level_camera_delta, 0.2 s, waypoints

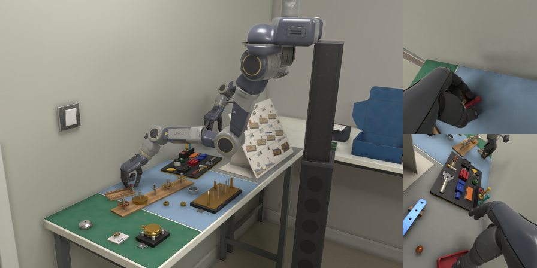R 75 578 1868, 0 100 0, -64 0 -77, 95, tips 15 -8 124, 24 102 125, 6 102 125, -10 40 66, -21 39 59. L -273 651 1384, 0 100 2, 96 0 29, 9, tips 15 -30 124, 15 -64 125, 6 -43 74, -10 -40 66, -22 -39 60. Base. Camera 666, 0 30 95, 100 -2 0

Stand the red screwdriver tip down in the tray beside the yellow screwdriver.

R500500500t500500500i500500500m500499500r500500500l500500500 L500501500500500500494t500496500i500505500m500500499r500500500l500500500 B500500500
